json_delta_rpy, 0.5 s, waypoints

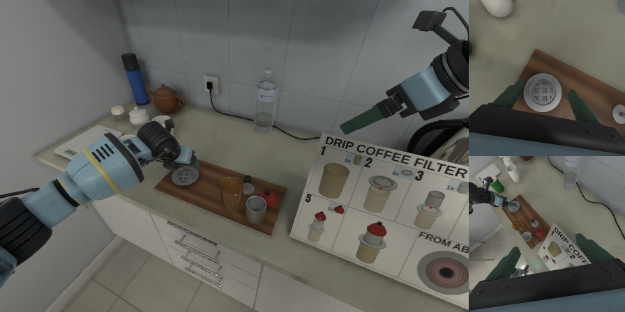R 455 -260 1238, 49 36 -80, 59 -81 -1, 110. L 639 161 955, 51 -10 -86, -19 -98 0, 87. Base. Camera 112 -2 1441, 76 -2 -65, -2 -100 0

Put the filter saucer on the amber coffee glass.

{"right": {"position": {"x": 0.1, "y": 0.1, "z": -0.1}}, "left": {"position": {"x": -0.9, "y": 2.2, "z": -41.3}, "rotation": {"roll": 0.0, "pitch": 0.1, "yaw": 0.0}, "grip": 0.74}}
